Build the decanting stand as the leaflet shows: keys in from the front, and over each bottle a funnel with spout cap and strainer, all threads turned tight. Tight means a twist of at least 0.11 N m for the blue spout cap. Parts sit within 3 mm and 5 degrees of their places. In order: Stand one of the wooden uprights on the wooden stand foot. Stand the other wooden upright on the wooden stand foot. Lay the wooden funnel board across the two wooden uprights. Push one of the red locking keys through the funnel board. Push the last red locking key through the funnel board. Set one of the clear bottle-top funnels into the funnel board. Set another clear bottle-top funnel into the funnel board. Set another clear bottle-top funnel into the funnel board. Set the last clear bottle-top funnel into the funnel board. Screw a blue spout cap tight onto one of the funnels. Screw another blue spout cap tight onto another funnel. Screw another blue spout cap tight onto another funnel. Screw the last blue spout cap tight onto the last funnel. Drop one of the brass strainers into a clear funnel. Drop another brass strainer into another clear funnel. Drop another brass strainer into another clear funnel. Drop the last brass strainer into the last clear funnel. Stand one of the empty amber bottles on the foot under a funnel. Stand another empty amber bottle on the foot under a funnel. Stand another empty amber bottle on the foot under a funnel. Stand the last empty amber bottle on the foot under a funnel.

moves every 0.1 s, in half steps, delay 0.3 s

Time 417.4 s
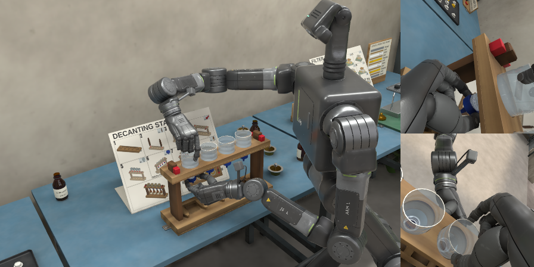C527 R484662536500600500563500422031t515515624i515579625m507545564r490542557l478541552e508627614 L485686535440501580577473558014t516474624i516435625m507455563r490457556l478458551e596703472

L502496500485500521500
Rt500511499i501490499 L504494502
Rt500513498i501487498 L502494500498500504500
Rt501515498i502485498 L502496500
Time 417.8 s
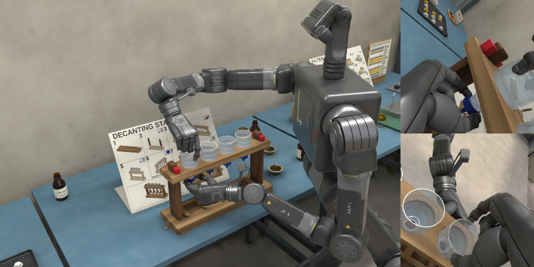C527 R484662536500600500563500422032t515515625i515579625m507545563r490543556l478542551e508627614 L485686534440501580580493560014t516474624i516435625m507455563r490457556l478458551e599703474

Rt501517498i502484498
hold
hold
Rt501515498i501485498l500500499
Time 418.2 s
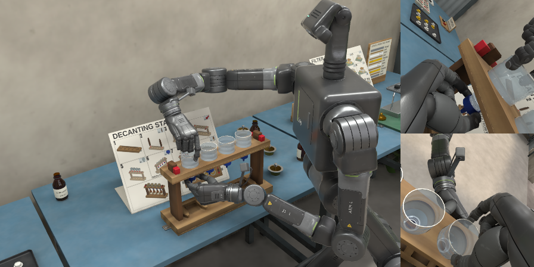C527 R484662536500600500563500422033t515514624i515579625m507545563r490543556l478542551e508627614 L485685535440501580580499560014t516474624i516435625m507455563r490457556l478458551e600703476

hold
R502498498500514500500t501513498i501487498e505492516
R502498498500536500500t501512498i501488499
R500498500500568500500
R500498500500596500500t501513498i501487498
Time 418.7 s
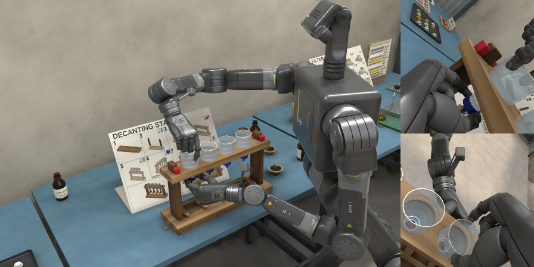C527 R484662535500600500562500422032t515515625i515579625m507545563r490543556l478542551e508627614 L485685535440501580580499560014t516474624i516435625m507455563r490457556l478458551e600703476

R500496500500602502500t502515498i501485498
R502496500498598502500t502516498e525466554
R500496498498596500500
R500498498498594498500t501515498 L500498498
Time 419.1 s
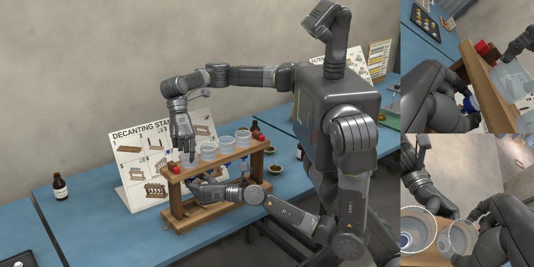C527 R484662536500600501515501401032t515514624i516579625m507545563r490543556l478542550e511626624 L485685535440501580580499560014t516474624i516435625m507455563r490457556l478458551e600703476

R500498496500594500500e498482496
R500498498500596500500
R498498498500602500500i501487498
R498496498500608500500
